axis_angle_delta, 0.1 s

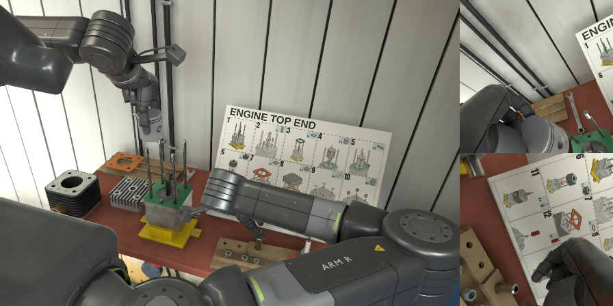R 471 -247 88, 13 -48 -87, 96 27 0, 15, tips 15 25 124, 16 68 125, 7 43 74, -10 40 66, -21 39 60. L 471 14 308, 7 -4 -100, -96 -27 -6, 31, tips 15 -14 125, 15 -75 125, 6 -45 62, -10 -43 56, -22 -42 51. Base. Camera -107 -326 633, 82 23 -52, 30 -95 5

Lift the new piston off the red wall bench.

right position: -0.1 0.1 0.0; rotation: -0.97 0.16 0.20 0.1; gripper: 1.5; thumb: 0.0 0.0 0.0; index: 0.0 0.0 0.0; ring: 0.0 0.0 0.0; little: 0.0 0.0 0.0
left position: -1.7 3.4 -0.9; rotation: 0.33 0.59 0.74 3.4; gripper: 1.6; thumb: 0.1 -1.4 -0.2; index: 0.1 1.3 -0.2; middle: 0.0 0.0 0.0; ring: 0.0 0.1 0.0; little: 0.0 0.0 0.0
base: 0.0 0.0 0.0
